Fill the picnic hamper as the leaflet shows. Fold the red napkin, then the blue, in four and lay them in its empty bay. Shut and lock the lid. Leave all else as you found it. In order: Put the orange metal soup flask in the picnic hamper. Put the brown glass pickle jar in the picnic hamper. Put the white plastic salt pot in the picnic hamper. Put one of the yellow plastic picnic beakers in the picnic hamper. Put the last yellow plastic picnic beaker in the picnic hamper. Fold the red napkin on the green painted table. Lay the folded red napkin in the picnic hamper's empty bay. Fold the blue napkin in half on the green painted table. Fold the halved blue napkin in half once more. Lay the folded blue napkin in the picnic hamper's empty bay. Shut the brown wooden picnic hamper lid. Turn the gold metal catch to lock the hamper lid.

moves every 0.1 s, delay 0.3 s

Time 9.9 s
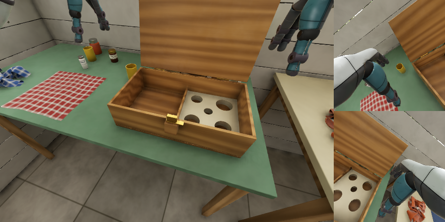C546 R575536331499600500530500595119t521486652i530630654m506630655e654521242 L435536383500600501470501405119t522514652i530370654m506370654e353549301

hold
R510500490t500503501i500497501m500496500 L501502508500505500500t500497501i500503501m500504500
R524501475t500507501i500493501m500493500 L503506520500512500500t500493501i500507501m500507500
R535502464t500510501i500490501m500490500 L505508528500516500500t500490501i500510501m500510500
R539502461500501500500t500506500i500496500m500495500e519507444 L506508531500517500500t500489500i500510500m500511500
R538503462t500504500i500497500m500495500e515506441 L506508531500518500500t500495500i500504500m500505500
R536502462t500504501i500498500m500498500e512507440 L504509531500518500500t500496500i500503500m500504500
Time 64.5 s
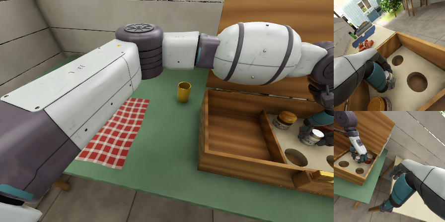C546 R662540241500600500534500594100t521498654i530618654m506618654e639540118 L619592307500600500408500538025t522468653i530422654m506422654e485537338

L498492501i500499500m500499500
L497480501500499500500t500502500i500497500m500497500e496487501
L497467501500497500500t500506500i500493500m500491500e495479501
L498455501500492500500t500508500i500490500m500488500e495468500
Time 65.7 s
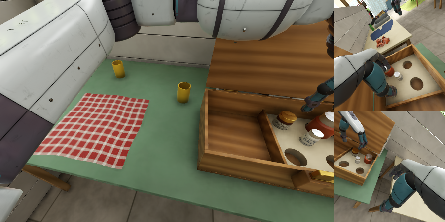C546 R662540241500600501534500594100t521498654i530618654m506618654e639540118 L605562312500600500400500506072t521489654i530396654m506396655e470513340

L447501517500486501500e448490498
L447500517500486501500e448492496
L447499516500486501500e450495494
L447500517500486501500e449497492
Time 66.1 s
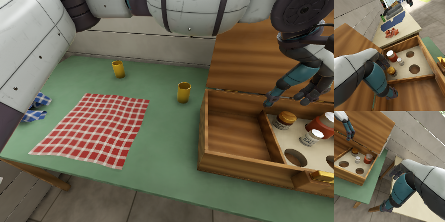C546 R662541241500600501534500594100t521498654i530618654m506618654e639540118 L583562320501600500401501485084t521495653i530390654m506390655e447508341

L448501517500486501500e450498490
L448500517500486501500e452500488
L447500517499486501500e451500485
L448500517499486501500e451500483
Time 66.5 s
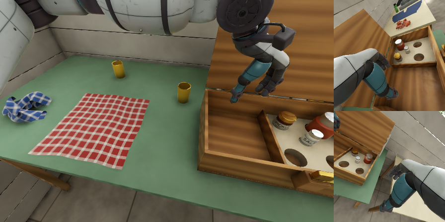C546 R662541241500600501534499594100t521498654i530618654m506618654e639540118 L560562327501600500407501464084t521495654i530390654m506390655e424506339

L448500519500486501500e455503482
L452500524500485502500e459504483
L458500532500484502500e467504485
L470501542500483501500e481502490
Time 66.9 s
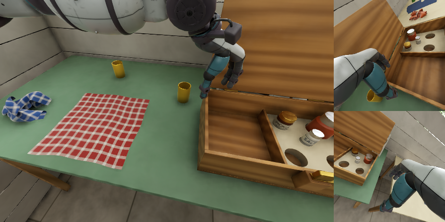C546 R662540241500600501534500594100t521498654i530618654m506618654e639540118 L537561334501600500416501445084t521495654i530390654m506390655e402506332

L483501551500483501500
L495502555500484501500
L502505554501485501500e516500509
L504515546501488501500e518502510
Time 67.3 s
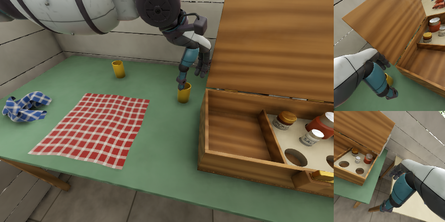C546 R662540241500600501534499594100t521498654i530618654m506618654e639540118 L522561349501600499432500427084t521495654i530390654m506390655e387508326

L504527534501492501500e515510510
L503536520501496501500e508516508
L502538508e506515506
L501525502
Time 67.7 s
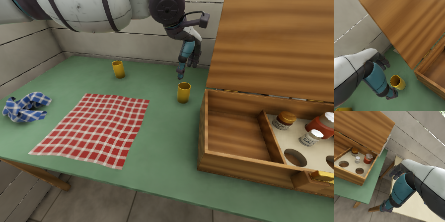C546 R662541241500600500534500594100t521498654i530618654m506618654e639540118 L521566370500600499448499415084t521494654i530390654m506390655e391510329

hold
hold
hold
L502512501t500499500i500503500m500502500
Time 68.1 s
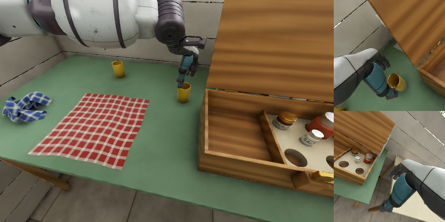C546 R662541241500600500534500594100t521498654i530618654m506618654e639540118 L522578373500600499449499414084t521494654i530390654m506390655e394515331

L503525502t500496500i500506500m500505500
L503531501i500506500
L501528500t500496500i500506500m500505500e503512503
L500517500t500497500i500505500m500505500e500506501
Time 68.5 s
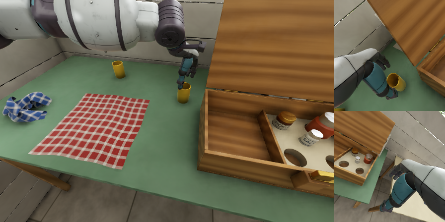C546 R662541241500600500534500594100t521498654i530618654m506618654e639540118 L522581374500600500449500414082t521494654i530392654m506391655e394516332

Lt500497500i500505500m500505500e499502500
L500499500t500496500i500505500m500505500
Li500505500m500505500
Lt500496500i500505500m500505500
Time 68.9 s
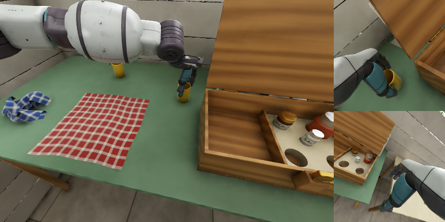C546 R662541241500600500534500594100t521498654i530618654m506618654e639540118 L523591374500600500449500414070t521489654i530400654m506398655e395521333

Lt500496500i500505500m500505500
Lt500496500i500504500m500505500
Lt500496500i500504500m500505500
Lt500495500i500504500m500505500
